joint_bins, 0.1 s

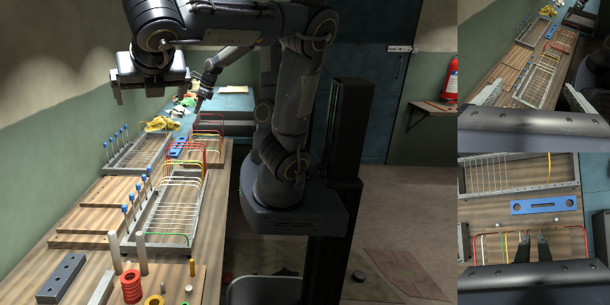R joints 41 3 4 109 -1 40 -39, 392 -444 1059, 38 3 -92, -1 -100 -3, 13. L joints 26 -1 -10 76 33 104 -99, 364 348 1308, 28 -71 -64, -93 -37 0, 110. Torso joints 569. Base. Camera 180 951 1445, 4 -92 -39, -100 -4 0

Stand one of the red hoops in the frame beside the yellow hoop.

131 118 122 141 138 125 112 29 128 128 128 128 128 128 128 255 128 128 128 128
